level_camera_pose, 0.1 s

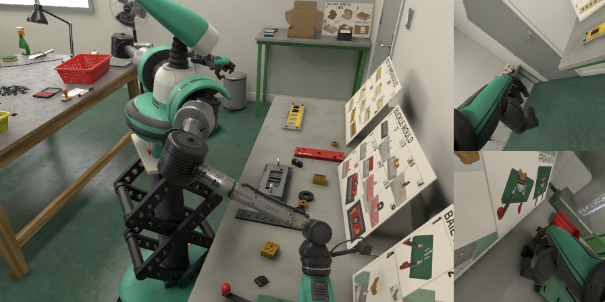R 197 733 464, 1 100 0, -6 0 -100, 11, tips 18 28 106, 18 64 108, 7 43 70, -9 40 62, -21 40 56. L -2 602 1756, 24 90 37, -82 39 -42, 14, tips 17 -27 106, 17 -67 108, 6 -44 74, -10 -40 66, -21 -39 60. Base. Camera 731, 0 51 86, 100 1 0
R549683366501600500494500400011t500500500i500500500m500500500r500500500l500500500 L499651689524590537418539458014t500500500i500500500m500500500r500500500l500500500 B500500500

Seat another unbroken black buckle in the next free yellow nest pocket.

R549680367501600499495499400000t500502499i501496498m500500497r500500497l500500499 Li500499500m500500499
